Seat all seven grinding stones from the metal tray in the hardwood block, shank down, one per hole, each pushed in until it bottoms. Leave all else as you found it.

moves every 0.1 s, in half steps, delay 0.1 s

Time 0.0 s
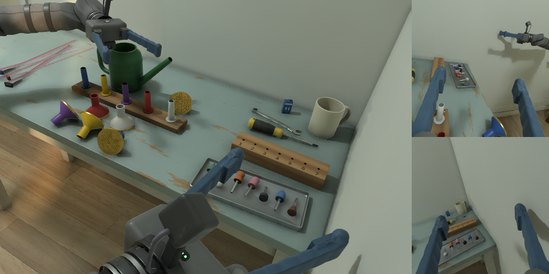C539 R526566310574511566566504425124e447559189 L462585431564507424425489435124e341582455

hold
E510502
E536506
E569511
E598515
E612518
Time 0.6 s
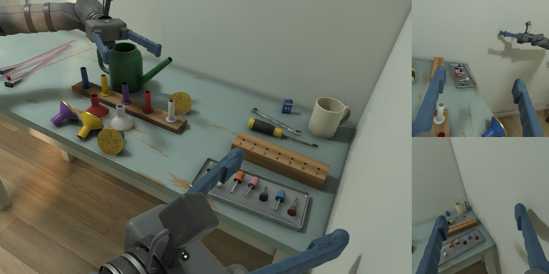C539 R526566310574511566566504425124e447559189 L462585431564507424424489435124e341582455

E606517
E580513
hold
hold
hold
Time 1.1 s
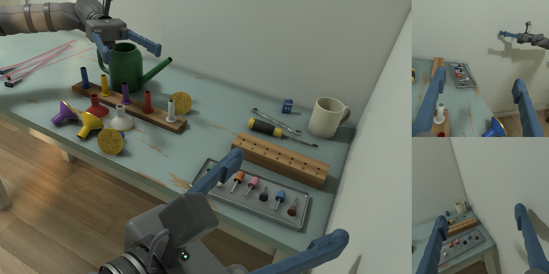C539 R526566310574511566566504425124e447559189 L462585431564507424424489435124e341582455

hold
hold
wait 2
L512506486511500495500
L526516472524498490500
L545526451541498482500
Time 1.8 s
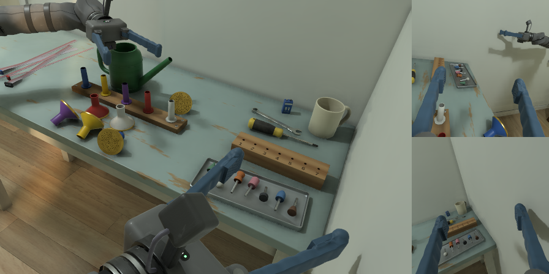C539 R526566310574511566566504425124e447559189 L463586430564508424424492435124e341582455

L561534435552498480500
L575544421559498480500
L589550411563498485500
L595554405562498491500
L598554405556496499500
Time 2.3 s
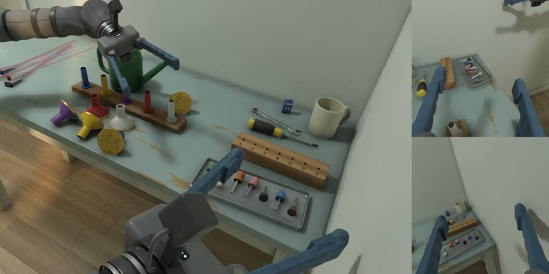C539 R526566310574511566566504425124e447559189 L477594415567528431426526438124e349584455

L599554403549494506500e611506493
L600552406540492512500
L601552404531488518500
L601554407524484526500
L601554404516478530500
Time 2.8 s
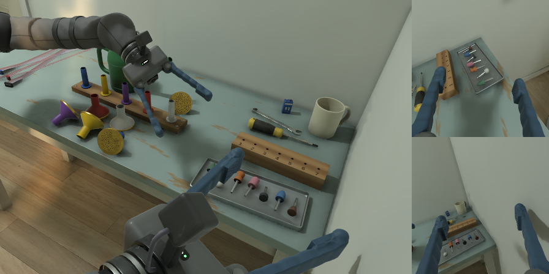C539 R526566310574511566566504425124e447559189 L498606395567551446426539446124e372586453

L598554405509472533500
L590550409500466532500
L581546419496464531500
L564538434492466526500e587516424
L548530450493470522500
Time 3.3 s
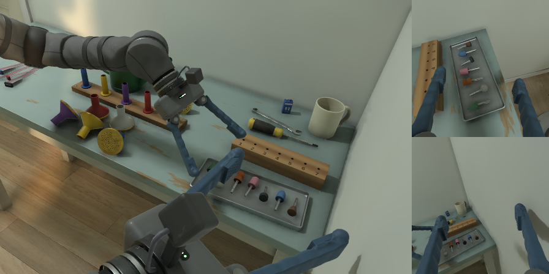C539 R526566310574511566566504425124e447559189 L517616376563567460430525433124e400588439

L528520469495480514500
hold
hold
hold
hold
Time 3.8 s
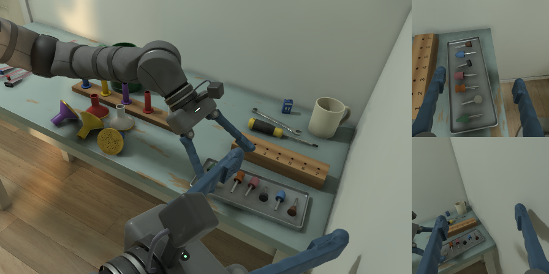C539 R526566310574511566566504425124e447559189 L522619371562571465437518425124e408590431

L504504493496494502460
L511508488494488506460
L519516479492482509460
L525522474491476513460e531498468
L528528469489470517460e540490466
L528532469489468517460e543484469
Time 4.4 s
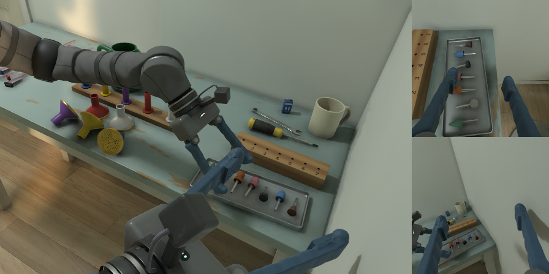C539 R526566310574511566566504425124e447559189 L524621368561572467443512419084e411591427

L526536469490472515460e538484472
L521538476492476512460e532484478
L516540484494484508460e522486486
L511538491497490505469e512496489
L505538496e501504491
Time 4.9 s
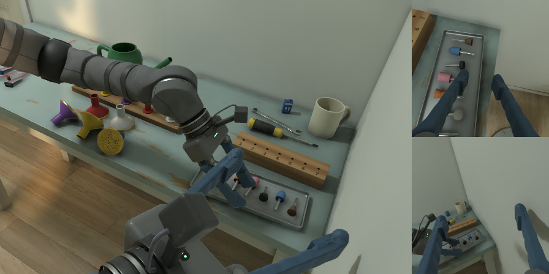C539 R526566310574511566566504425124e447559189 L529629362559576474458501409044e419588421

L501536498
L498530499
L500522500
L500514500
hold
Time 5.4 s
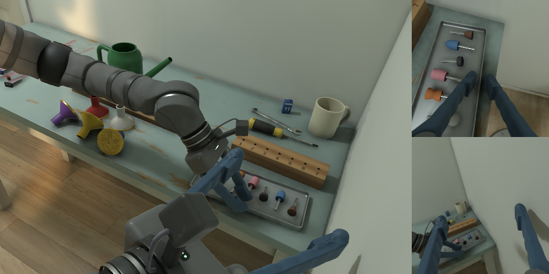C539 R526566310574511566566504425124e447559189 L530636362559577474460500408013e418589419

L500502500
L500500500500500500487
hold
hold
hold
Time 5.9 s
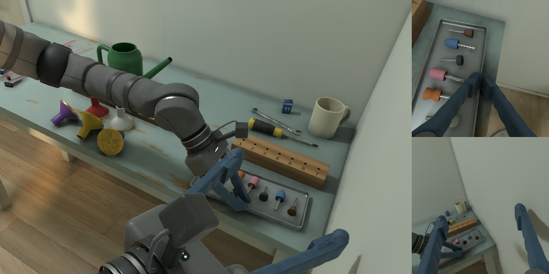C539 R526566310574511566566504425124e447559189 L530636362559577474460500408002e418589419

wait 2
L497500501
L493500503
L488500504
L484500506
L480500508
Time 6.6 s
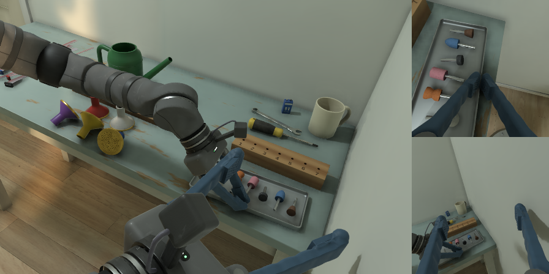C539 R526566310574511566566504425124e447559189 L529636362559577474460500408002e418590420

L476500510
L472500513
L467500514
L463500516
L458500515
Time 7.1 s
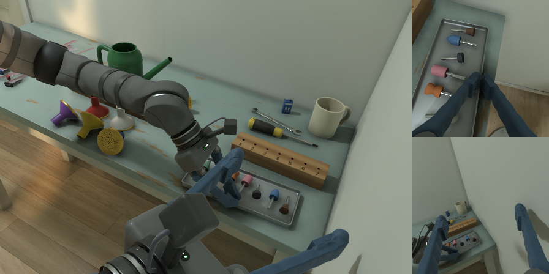C539 R526566310574511566566504425124e447559189 L524636364559577474460500408002e414591424

L454500518
L451500520
L447500522
L446500524
L444500522
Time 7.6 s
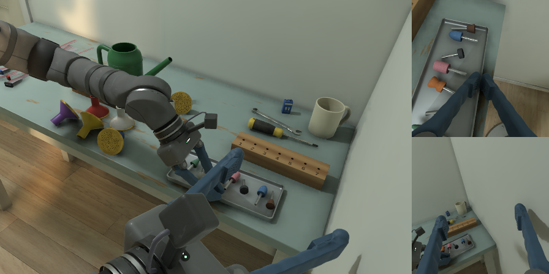C539 R526566310574511566566504425124e447559189 L514636368559576474460500408002e406592431

L445500521
L448500520
L453500519
L459500518
L463500516
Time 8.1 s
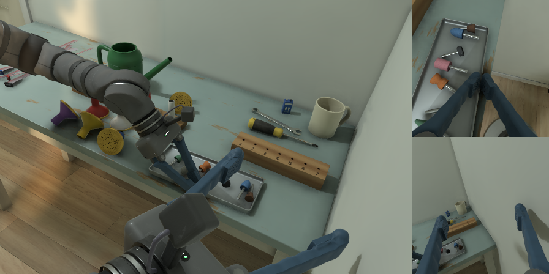C539 R526566310574511566566504425124e447559189 L503636373559576474460500408002e397592438

L467500514
L471500511
L476500510
L478500507
L484500506
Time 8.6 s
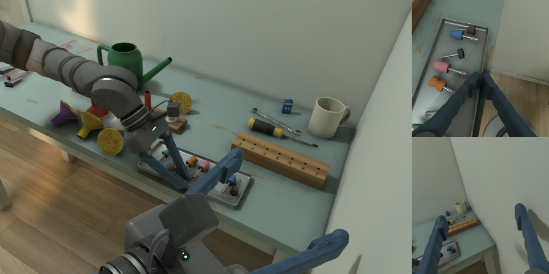C539 R526566310574511566566504425124e447559189 L497636376559576474460500408002e391592441

L487500505
hold
hold
hold
hold
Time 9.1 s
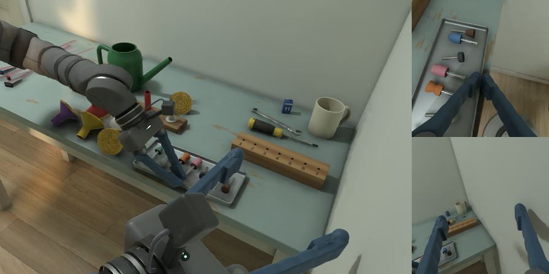C539 R526566310574511566566504425124e447559189 L494636377559577474460500408002e388592443

L499500502500498500510
L499500502500498500507
hold
hold
L500500500
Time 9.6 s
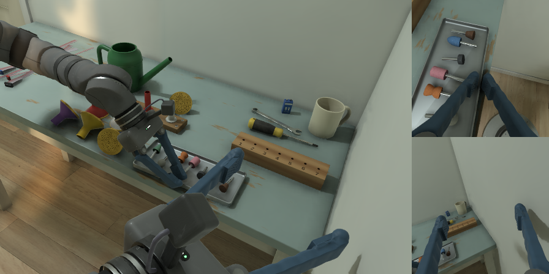C539 R526566310574511566566504425124e447559189 L494636377559577475461500408013e388592443

hold
L497488501500500500510
L491470503
L484448509498498503500
L481436514496490509500
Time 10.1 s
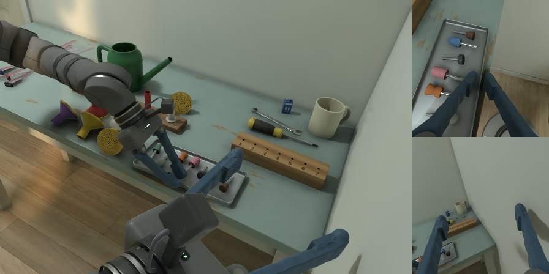C539 R526566310574511566566504425124e447559189 L494635377559576475461500408013e388591443

L486436517494482520500
L494448520491472528500
L501464520490464537500
L507478519487458544500
L511488519485452548500e578448488
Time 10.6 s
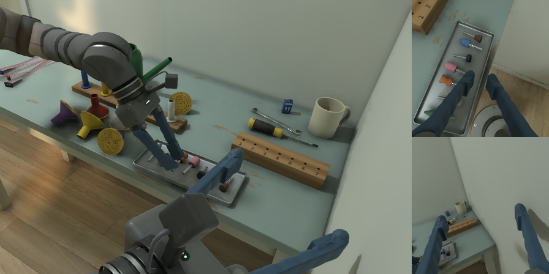C539 R526566310574511566566504425124e447559189 L491623381552583479475491404023e394584446

L514494522485450550500e578446485
L518498524485448550500
L520502521485450550500
L522504522485450550500
L522506522485450550500
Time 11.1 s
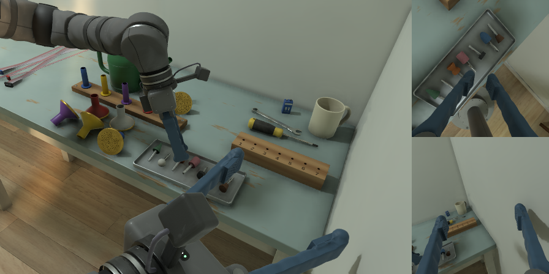C539 R526566310574511566566504425124e447559189 L494622385526595483515479404023e409575442

L522506522485448550500
L522508522484448549500
L521508519484448549500
L521510519484450549500
L518512517488452547500
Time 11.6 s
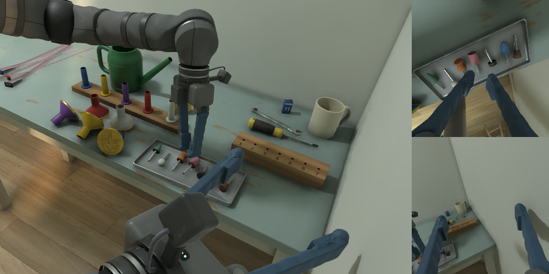C539 R526566310574511566566504425124e447559189 L499624390495597475560483422023e425568431

L518514517488456543500
L514520514490462537500
L513528513492468530500
L510528509494478520500
L506518506498488511500
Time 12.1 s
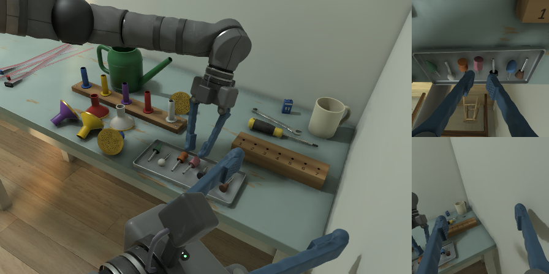C539 R526566310574511566566504425124e447559189 L502627393478590464581496442023e433563420

hold
L502502501
hold
hold
L494512498499498502500
L488524497
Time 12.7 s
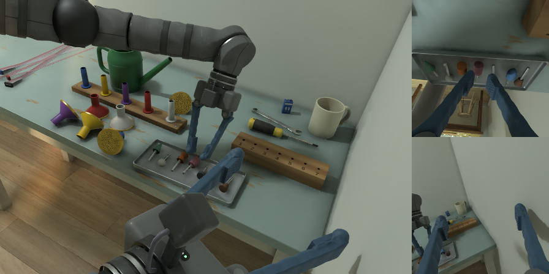C539 R526566310574511566566504425124e447559189 L503630393476589461584500446023e436562416

L488534497
L492534497
L499528497
L501522498
L500514500
